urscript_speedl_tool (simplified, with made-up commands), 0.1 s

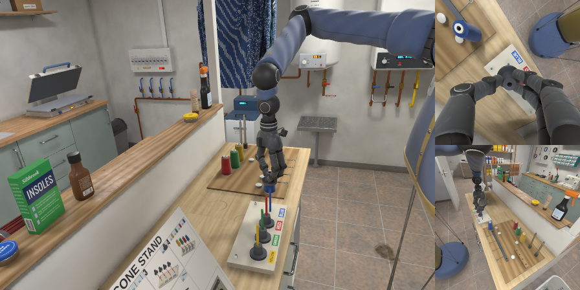R 153 551 989, 1 100 0, 49 0 -87, 19, tips 0 -21 176, 15 20 178, -15 21 178. Base. Camera 1600, -3 39 92, 100 7 0

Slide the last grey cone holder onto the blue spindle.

speedl(in_tool([-0.003, 0.003, 0.019, -0.09, 0.01, 0.00]), a=5)
rq_move(248)
set_thumb([0.000, 0.000, 0.000])
set_index([0.000, 0.000, 0.000])
set_middle([0.000, 0.000, 0.000])
set_base([0.000, 0.000, 0.00])
